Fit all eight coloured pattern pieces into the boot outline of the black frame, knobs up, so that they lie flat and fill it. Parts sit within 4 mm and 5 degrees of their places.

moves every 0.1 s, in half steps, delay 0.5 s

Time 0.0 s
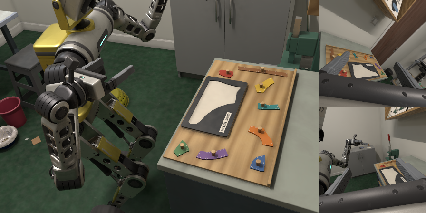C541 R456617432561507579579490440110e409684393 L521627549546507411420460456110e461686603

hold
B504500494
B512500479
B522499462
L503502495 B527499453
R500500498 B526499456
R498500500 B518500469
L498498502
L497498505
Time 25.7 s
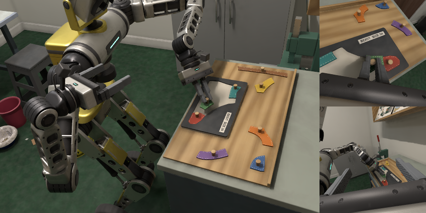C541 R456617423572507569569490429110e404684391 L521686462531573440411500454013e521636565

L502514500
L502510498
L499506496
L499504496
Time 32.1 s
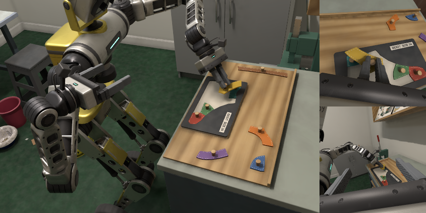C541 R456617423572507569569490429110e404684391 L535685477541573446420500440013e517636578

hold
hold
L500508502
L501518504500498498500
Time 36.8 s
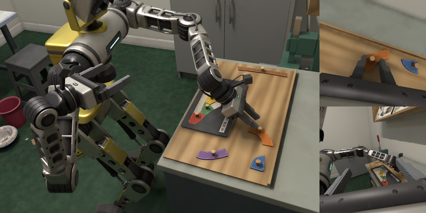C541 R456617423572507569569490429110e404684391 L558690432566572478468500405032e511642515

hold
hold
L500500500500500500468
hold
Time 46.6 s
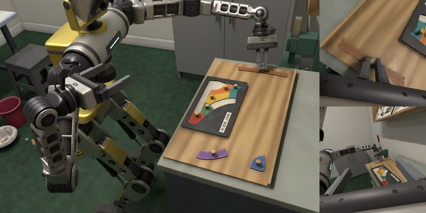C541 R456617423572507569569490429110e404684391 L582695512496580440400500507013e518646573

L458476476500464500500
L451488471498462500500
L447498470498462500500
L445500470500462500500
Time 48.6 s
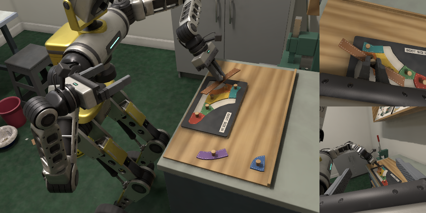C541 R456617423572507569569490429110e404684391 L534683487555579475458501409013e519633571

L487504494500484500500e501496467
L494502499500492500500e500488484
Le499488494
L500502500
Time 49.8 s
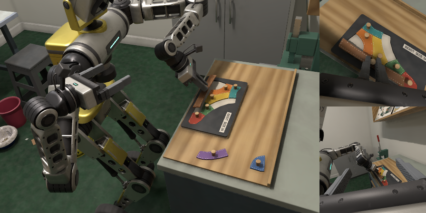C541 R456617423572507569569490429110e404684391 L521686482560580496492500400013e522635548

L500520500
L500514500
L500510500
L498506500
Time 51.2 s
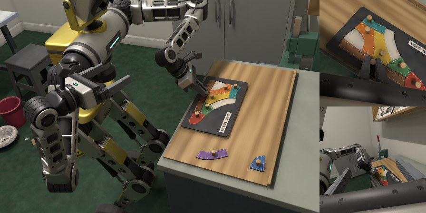C541 R456617423572507569569490429110e404684391 L521693482561579495492500400013e521639547

R517508489501506504500 L500484500
R537516478503514506471 L505472503500504500500
R561526464506522511500 L509462509500508500500
R578536458506528515484 L523462521500512498529
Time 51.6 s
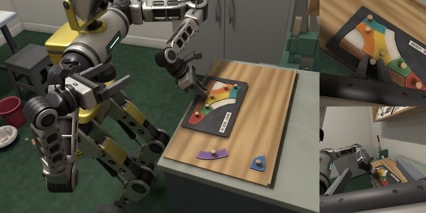C541 R456617423572507569569490429110e404684391 L521693482561579496493500400024e521639547

R588544452507530519500 L540468534499520496500
R592548453509532521485 L556480548499524496540
R593548457510532523500 L563490557499526496540e479486615
R592548464510530525484 L566498561499526496540e469492616
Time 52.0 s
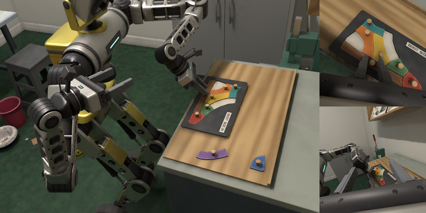C541 R464620418578510562563495422079e403685392 L522688482560579494490500400024e522636550

R591548472510530527500 L568498560497526494540e459496614
R592550480510528527500 L568500562497528496540
R591548488510528527500 L568498562497528496540
R588546496510528527500e543442463 L568494560497526494517
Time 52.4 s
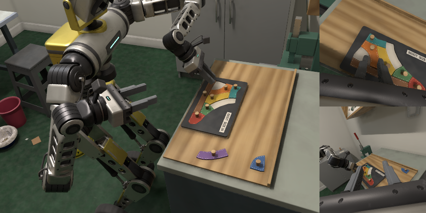C541 R483630409588519545544508410048e400682391 L533683492561578484474500403024e520632570

R586546507508526527500e578468478 L564490559497524494500
R586544517509524529500e604486492 L564480559499526496500
R585540527507526529500e618488504 L566468561499526496500
R584540536505528530500e624490517 L566460559497526496500
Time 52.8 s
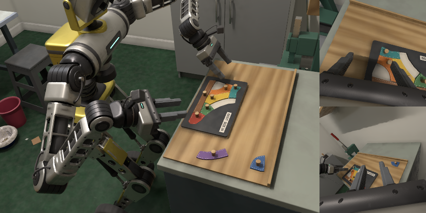C541 R503641404590534529522522405032e401671383 L548683505558576470455500411104e510632593

R581540542500528528500 L559458556497526496500
R574540547498528527500 L549462545497524496500
R568538548496530525500 L533472529497520496500
R560540545493532523500 L519484515498514498500
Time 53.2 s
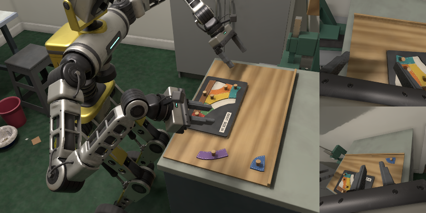C541 R521650407585551515499530405032e421667380 L562679518554573459439500421110e500632605

R550542537493532521500 L507494507
R543544528491534520500
R535544517490534516500e554474538
R527544504490536512500e540462522
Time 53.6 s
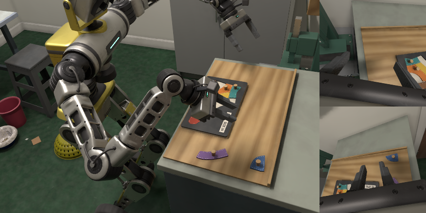C541 R538659416574567498473526407032e447665389 L572671527548571448427500432110e496631608

R518544487489536510500e531462515
R513542478489536508500e524468514
R507540469491536507500e522468513
R504536461491536505500e518468509 L500500500
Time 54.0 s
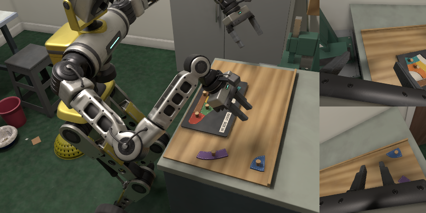C541 R547669422560576476448515416032e462662399 L573670528546571447425500434110e496631608

R499534452490538504500e513470506
R494530448492536501500e511474504
R492522447492534499500e506476501
R491516453494528499500e506480501
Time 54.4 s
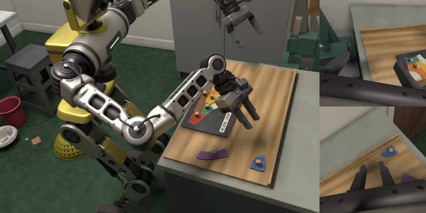C541 R550678418546577456426505433032e468654403 L573670528546571447425500434110e496631608

R493510467496520499500e504488501
R495506483498512498500e502494502
R499502492
hold
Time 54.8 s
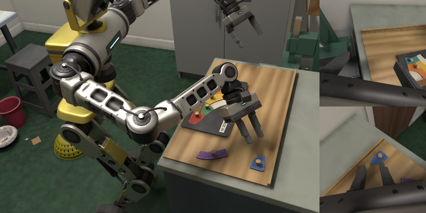C541 R549684407531574440411500455032e471649404 L573670528546571447425500434110e496631608

R500500500
hold
R500502498
R503510493
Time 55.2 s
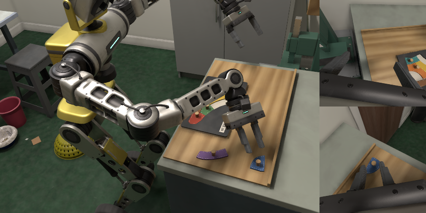C541 R548686402525572436407500464032e471647404 L573670528546571447425500434110e496631608

R506520487e500494498
R507528481e500496498
R509530476e498502498
R507532481
R506524487
R503514493
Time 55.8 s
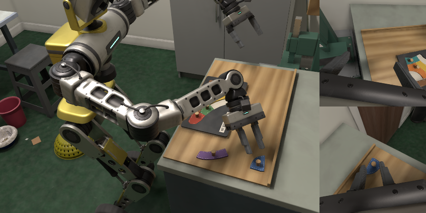C541 R549687401525573436407500464032e471647404 L573670528546571447425500434110e496631608

R500508498
hold
hold
R500498500500500500468
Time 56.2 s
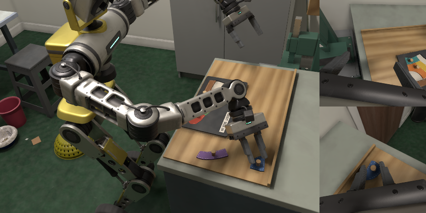C541 R550694397525573436407500464032e471648404 L573670528546571447425500434110e496631608

hold
hold
hold
hold
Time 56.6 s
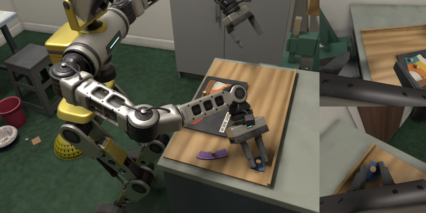C541 R551695396525572436407500464032e471648404 L573670528546571447425500434110e496631608

R500490500
R500476502
R501460504500494500500
R502450510500486500500
R501454520500476500500
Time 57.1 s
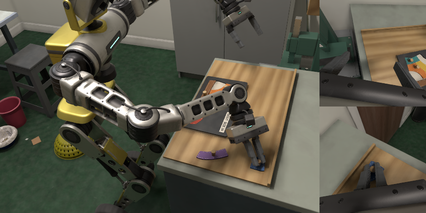C541 R551695396525572436407500464013e471648404 L573670528546571447425500434110e496631608

R501464532500468500500
R500480542500462500500
R499494547500460500500
R499500547500460502500
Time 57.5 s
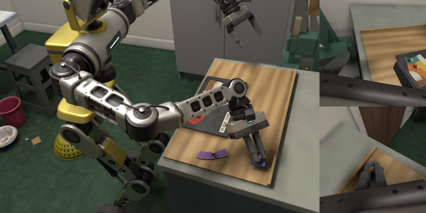C541 R551687397528572437409500459013e470645402 L573670528546571447425500434110e496631608

R499502549500462502500
R498500551500462500500
R498502551500460500500
R497500549500460500500
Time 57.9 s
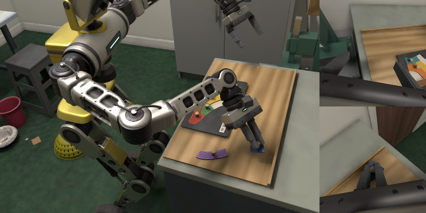C541 R551682406544572447423500437013e466643397 L573670528546571447425500434110e496631608

R497500549502460500500
R496500551502462500500
R496500551500462500500
R496500551500460500500
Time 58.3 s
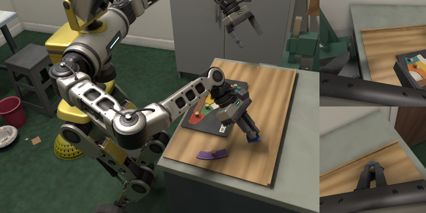C541 R550682416557572461444499417013e462643393 L573670528546571447425500434110e496631608

R495500549500460500500
R496500551500460500500e493494493
R494500552500462500500e495492495
R494500552500462500500
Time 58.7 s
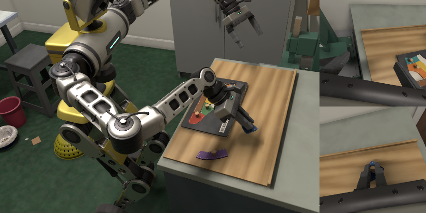C541 R550682427566573479470500405013e460644391 L573670528546571447425500434110e496631608

R493500550502460500500
R492500550502460500500
R492500550500462500500
R492500552500460500500
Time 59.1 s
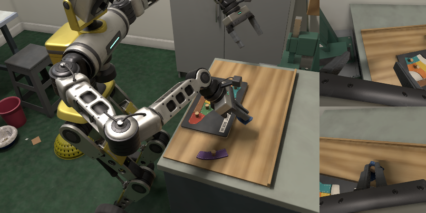C541 R549682438569573499499499400013e458643390 L573670528546571447425500434110e496631608

R492500552500460500500
R490500550500462500500
R490500550500462500500
R490500550500460500500
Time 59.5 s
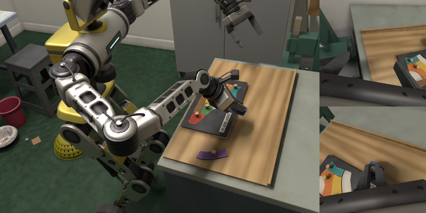C541 R547682449566572519528500404013e458643389 L573670528546571447425500434110e496631608

R490500550500460500500
R489500548500460500500
R489500548500460500500
R487500549500460500500
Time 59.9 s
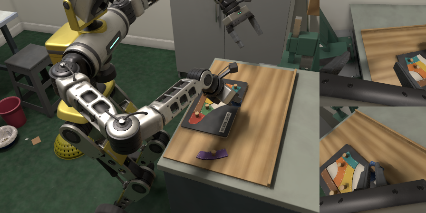C541 R545682460558573537554500416013e460643391 L573670528546571447425500434110e496631608

R487498549500460500500
R487500549500462500500
R487500549500462500500
R487502547500460500500
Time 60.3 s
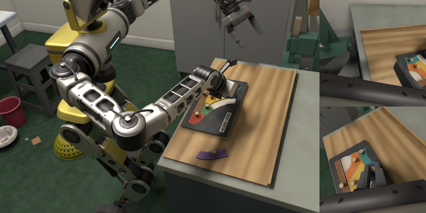C541 R543682471544573553577500436013e464645395 L573670528546571447425500434110e496631608

R487504547500460500500
R487508545500462500500
R487510545500462500500
R488512542500460500500
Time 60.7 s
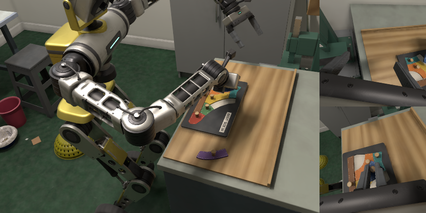C541 R540682481527573563592500460013e469647402 L573670528546571447425500434110e496631608

R488512538500462500500
R490510528500470500500
R492506515500478498500
R497504507500488498500
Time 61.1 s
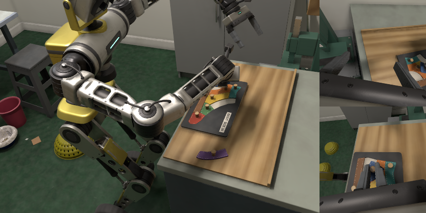C541 R537684491508573568599500489013e475649411 L573670528546571447425500434110e496631608

R498502502500496500500
hold
hold
R502508502
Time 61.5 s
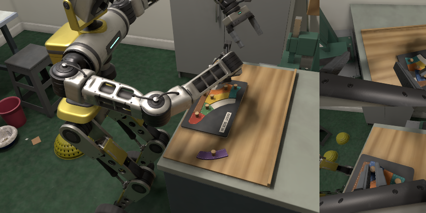C541 R535686497492573568599500512013e479650421 L573670528546571447425500434110e496631608

R504516501
R502524500
R500524500
R500520500
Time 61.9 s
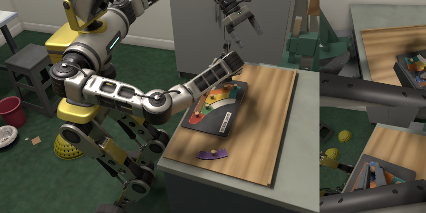C541 R535686497490572568599500514013e480650421 L573670528546571447425500434110e496631608

R500514500
R500512500500498500500
R500510500500496500500
hold
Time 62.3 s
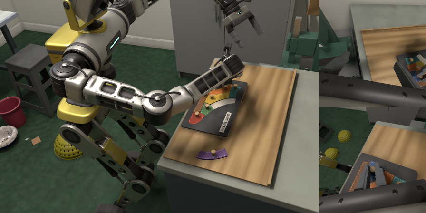C541 R536690498491572568599500514013e480652422 L573670528546571447425500434110e496631608

hold
R500502500500500500514
R500502500500500500511
hold
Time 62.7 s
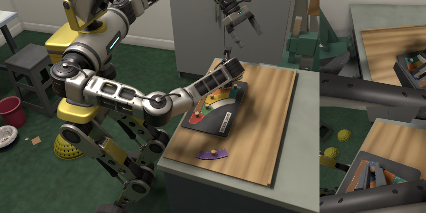C541 R536693498490572568599500515013e480654423 L573670528546571447425500434110e496631608

hold
R500498500
R500488500
R500476498
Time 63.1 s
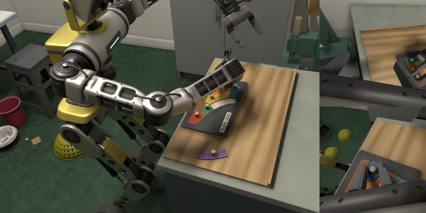C541 R536693498489572568599500516024e480654423 L573670528546571447425500434110e496631608

R498464490498502500500
R496458476496502501508
R492462451494504499500
R489472427494506499500
R486486407492506499500
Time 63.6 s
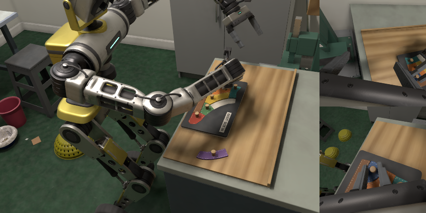C541 R535692498489572568599500516024e480653423 L573670528546571447425500434110e496631608

R482496399492506499500
R480502396492506499500e457490432
R480502396492506499500e458484438
R482502396492506499500e457486444
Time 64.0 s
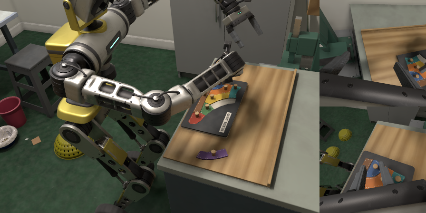C541 R534684490491575566599500513032e477648414 L573670528546571447425500434110e496631608

R482502396492506501500e458492452
R480502396490506502500
R480502396490506500500
R482502396492506499500
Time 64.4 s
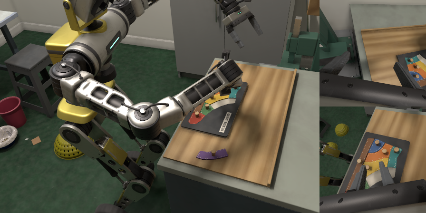C541 R530683468495579562600500508032e468646400 L573670528546571447425500434110e496631608

R482506394492506501500
R482508394490506502500
R482510396490506500500
R483510403490508500500
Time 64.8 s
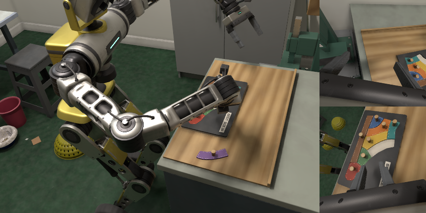C541 R526683446498583556600500503032e458644390 L573670528546571447425500434110e496631608

R483512414492508501500
R488510435492506501500
R494506458
R497502482
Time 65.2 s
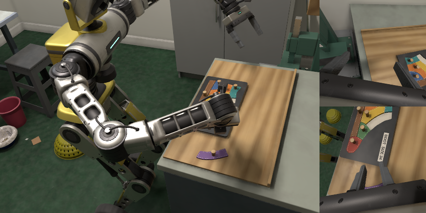C541 R522684423501586551600500499032e450643383 L573670528546571447425500434110e496631608

hold
hold
hold
hold
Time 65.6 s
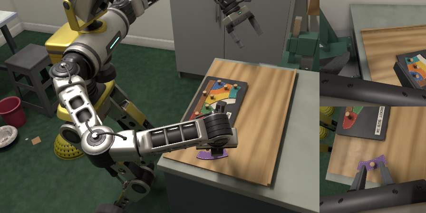C541 R519686407503589546600500494032e445643381 L573670528546571447425500434110e496631608

R501506506
R500514510
R501524518
R500530524
R500532524
R500530516498502500500
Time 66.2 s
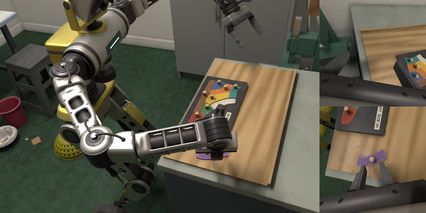C541 R518687406503589546600500494032e445643381 L573670528546571447425500434110e496631608

R502518510
R499508504500500500500
hold
R500502500
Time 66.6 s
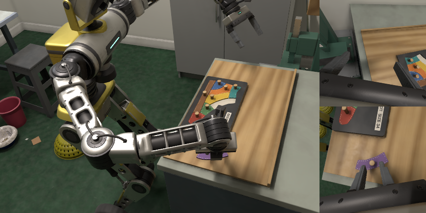C541 R518692410503589546600500494032e445645381 L573670528546571447425500434110e496631608

R502500500500500500468
hold
R500500500
hold
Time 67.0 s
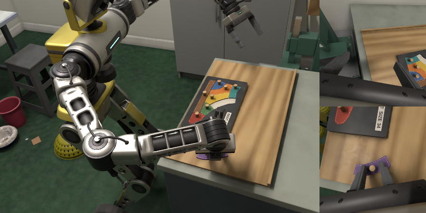C541 R518695412503589545600500493032e445646381 L573670528546571447425500434110e496631608

R500498500
R500488500
R500474500
R500458502500506500500
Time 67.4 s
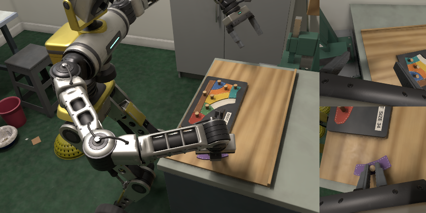C541 R519696412503589545600500493013e445646381 L573670528546571447425500434110e496631608

R503450506500514500500
R506454515500524500500e489474492
R510466523500534500500e487482492
R510482527500538500500e485492492
R510494527502538500500
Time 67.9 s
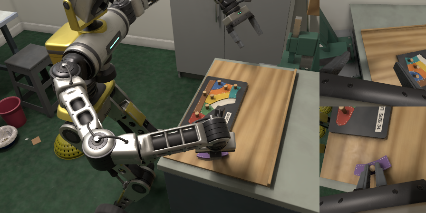C541 R519692412503589545600500493013e445645381 L573670528546571447425500434110e496631608

R512500528502538500500
R512500528500540500500
R511500529500540500500
R511500529500538500500
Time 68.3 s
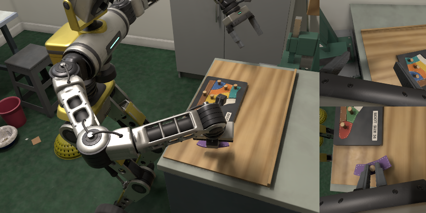C541 R520683415512589543596500473013e442641379 L573670528546571447425500434110e496631608

R512500526500538500500
R512500528500538500500
R511500529500540500500
R510500527500540500500
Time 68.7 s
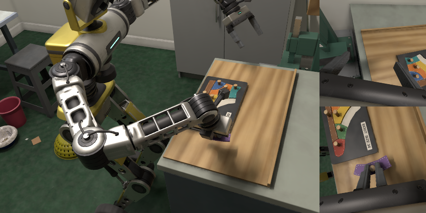C541 R523683421524589538584500446013e441641379 L573670528546571447425500434110e496631608

R510500527500538500500
R510500527500538500500
R508500527500540500500
R508500527500540500500
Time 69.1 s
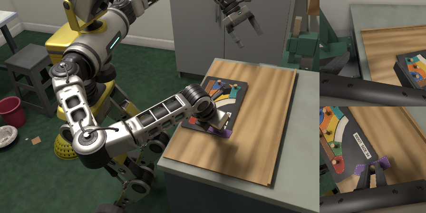C541 R525683427534589530566500425013e442640379 L573670528546571447425500434110e496631608

R508500527500538500500
R508500527500538500500e536490523
R508500525500540500500e534488521
R508500525500540500500
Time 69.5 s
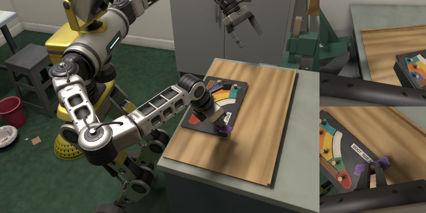C541 R527683433541589519542500409013e447639382 L573670528546571447425500434110e496631608

R508500527500538500500
R506498527500538500500
R506500525500540500500
R506500525500540500500
